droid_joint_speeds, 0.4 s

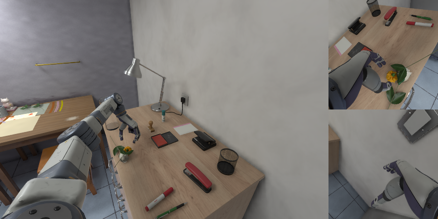R joints -16 128 18 113 98 -45 44, 529 -332 297, 0 0 -100, 100 0 0, 96, tips 15 -12 123, 21 106 124, 4 106 125, -13 107 122, -28 104 102. L joints 61 62 -40 33 92 -102 -77, 469 621 93, -32 -5 -95, -62 76 17, 53, tips 15 -13 124, 24 -81 125, 7 -81 125, -10 -40 66, -22 -39 60. Torso joints 626. Head 41 28. Camera 119 59 606, 67 58 -46, 65 -76 0

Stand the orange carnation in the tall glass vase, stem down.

[0.00, 0.00, 0.00, 0.00, 0.00, 0.00, 0.00, 0.00, 0.000, 0.000, 0.000, 0.000, 0.000, 0.000, 0.000, 0.000, 0.000, 0.000, 0.000, 0.000, 0.000, 0.000, 0.000, -0.29, -0.05, 0.08, -0.04, 0.07, 0.22, -0.09, 0.45, 0.000, 0.000, 0.000, 0.000, 0.000, 0.000, 0.000, 0.000, 0.000, 0.000, 0.000, 0.000, 0.000, 0.000, 0.000, 0.000, 0.00, 0.00]
